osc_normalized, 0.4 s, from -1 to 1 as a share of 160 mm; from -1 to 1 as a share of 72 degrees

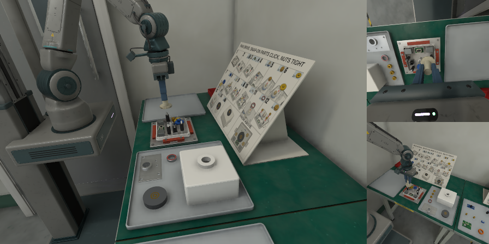R 431 -80 135, 0 0 -100, -1 100 0, 18. Base. Camera 447 -750 376, 6 88 -47, 99 -11 -9

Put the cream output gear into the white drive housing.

[0.064, -0.171, -0.096, 0.000, 0.000, 0.000, 1.00, 0.000, 0.000, 0.000]
